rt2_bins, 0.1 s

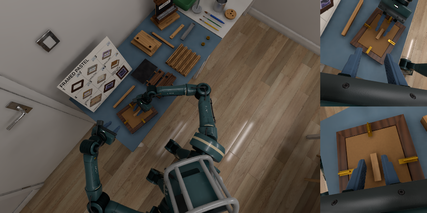R 506 -189 59, 19 65 -74, 96 -29 -1, 30. L 523 -39 241, 7 -61 -79, -99 -10 -2, 44. Base. Camera 250 -77 1154, 13 -20 -97, -84 -55 0

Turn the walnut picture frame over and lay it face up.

0 128 128 123 128 128 128 185 128 128 128 128 128 128 152 128 128 128
